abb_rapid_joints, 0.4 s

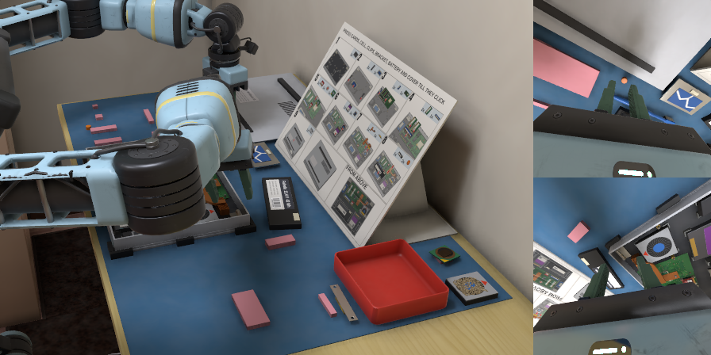R joints 132 35 -100 108 -95 71 8, 540 -105 74, 26 15 -95, -89 41 -18, 50. L joints 124 34 -95 68 -87 88 50, 640 267 46, 0 1 -100, 27 -96 -1, 24. Torso joints 341. Base. Camera 230 -1154 734, 29 82 -50, 94 -33 1
T_ROB_R: MoveAbsJ [132.3,34.9,-99.5,107.6,-94.6,71.1,7.7], vmax, fine, tool0;
T_ROB_R: g_MoveTo 49.9;
T_ROB_L: MoveAbsJ [124.5,33.7,-94.6,67.6,-86.9,88.4,49.6], vmax, fine, tool0;
T_ROB_L: g_MoveTo 24.2;
Set_torso [341.0];
Set_base [0.0,0.0,0.0];

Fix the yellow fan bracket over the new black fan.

T_ROB_R: MoveAbsJ [129.5,51.8,-100.4,117.4,-113.0,62.4,28.9], vmax, fine, tool0;
T_ROB_R: g_MoveTo 64.3;
T_ROB_L: MoveAbsJ [124.1,33.6,-94.7,67.4,-87.0,88.1,49.6], vmax, fine, tool0;
Set_torso [343.8];
Set_base [0.0,0.1,0.0];
